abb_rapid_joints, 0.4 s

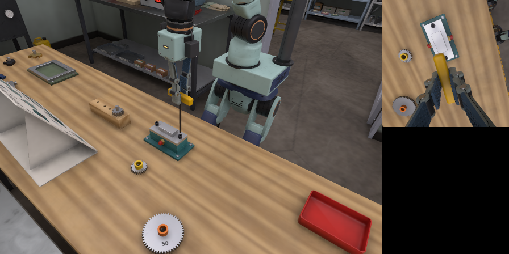R joints 21 21 33 99 -12 64 111, 502 47 220, 1 1 -100, -100 8 -1, 17. Torso joints 370. Base. Camera 964 439 596, -62 -47 -63, -62 78 3
MoveAbsJ [20.7,20.6,32.9,98.7,-12.1,63.8,110.6], vmax, fine, tool0;
g_MoveTo 16.6;
Set_torso [370.0];
Set_base [0.0,0.0,0.0];

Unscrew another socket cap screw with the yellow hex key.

MoveAbsJ [20.7,21.5,32.5,101.0,-12.8,60.8,109.7], vmax, fine, tool0;
g_MoveTo 0.1;
Set_base [-0.1,0.1,0.0];
